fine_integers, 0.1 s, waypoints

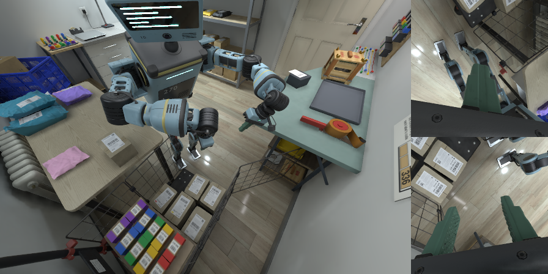R 529 -131 947, -33 4 -94, -90 29 33, 54. L 591 82 948, -35 -39 -85, -36 -79 50, 0. Base. Camera 877 -361 1490, -51 38 -77, 61 79 -2
52901,-13098,94724,17027,-23159,-3442,5369,59124,8155,94808,25643,-6152,-3591,0,0,0,0

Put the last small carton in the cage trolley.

52892,-13072,94701,17133,-23090,-3421,5369,59121,8163,94768,25649,-6152,-3584,31,-752,-311,-793
